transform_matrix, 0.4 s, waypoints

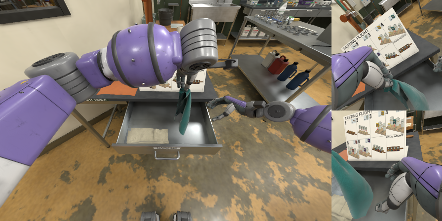R 488 -220 926, 0 71 -71, 100 0 0, 70, tips 15 4 125, 21 89 126, 4 89 125, -13 90 121. L 508 -80 1061, 10 -1 -100, -100 1 -10, 0, tips 15 -36 125, 22 -49 125, 3 -47 126, -12 -47 122. Base. Head 0 50. Camera 156 0 1330, 64 0 -77, 0 -100 0
right matrix: 0.002 1.000 0.001 0.488 0.707 -0.003 0.708 -0.220 0.708 -0.001 -0.707 0.926; gripper: 0.070; thumb: 0.015 0.004 0.125; index: 0.021 0.089 0.126; middle: 0.004 0.089 0.125; ring: -0.013 0.090 0.121
left matrix: -0.008 -0.995 0.099 0.508 -1.000 0.007 -0.008 -0.080 0.007 -0.099 -0.995 1.061; gripper: 0.000; thumb: 0.015 -0.036 0.125; index: 0.022 -0.049 0.125; middle: 0.003 -0.047 0.126; ring: -0.012 -0.047 0.122
base: 0.000 0.000 0.000
head: -0.001 0.871

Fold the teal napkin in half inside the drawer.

right matrix: 0.002 1.000 0.002 0.488 0.707 -0.003 0.707 -0.220 0.707 0.000 -0.707 0.927
left matrix: -0.008 -0.991 0.137 0.508 -1.000 0.008 -0.001 -0.074 0.000 -0.137 -0.991 1.088; thumb: 0.016 -0.050 0.121; index: 0.020 -0.041 0.122; middle: 0.004 -0.043 0.124; ring: -0.012 -0.048 0.122
